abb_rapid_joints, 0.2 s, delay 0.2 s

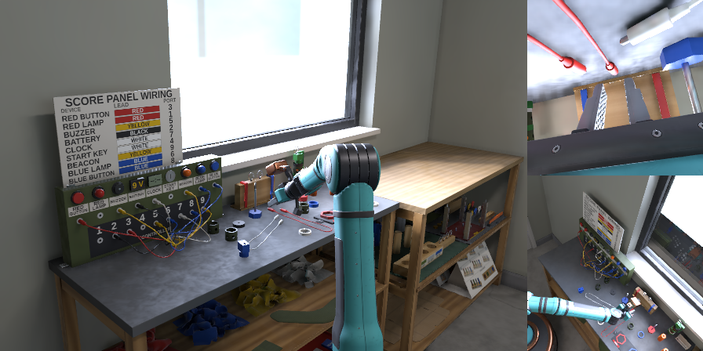R joints 31 12 103 61 31 -78, 824 -348 889, 81 3 -59, -4 100 0, 25. Camera -524 739 1508, 76 -58 -28, -61 -80 1
MoveAbsJ [31.4,11.5,103.2,60.7,30.9,-78.2], vmax, fine, tool0;
g_MoveTo 24.6;

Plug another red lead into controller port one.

MoveAbsJ [31.0,12.8,104.1,63.9,29.6,-81.7], vmax, fine, tool0;
